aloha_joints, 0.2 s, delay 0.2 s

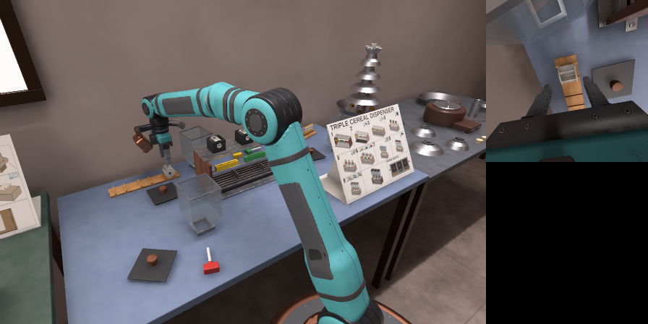R joints -1 25 80 -1 75 -74, 901 6 93, 0 -2 -100, -97 26 0, 60. Base. Camera -47 526 668, 60 -62 -50, -72 -69 -1
[-0.011, 0.440, 1.390, -0.017, 1.307, -1.296, 0.55, 0.000, 0.000, 0.000]

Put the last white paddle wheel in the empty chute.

[0.024, 0.437, 1.452, 0.106, 1.229, -1.365, 0.55, 0.000, 0.000, 0.000]
